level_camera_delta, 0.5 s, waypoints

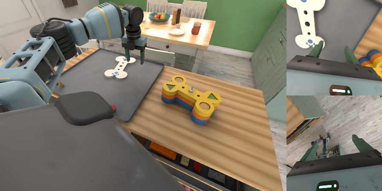R 454 234 -140, 0 100 1, 70 0 -72, 110. L -42 365 611, 1 100 0, 93 -1 -37, 68. Base. Head 46 46. Camera 465, 0 72 70, 100 0 0

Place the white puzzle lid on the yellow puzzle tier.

R500500500 L413535566501488501504 B500500500
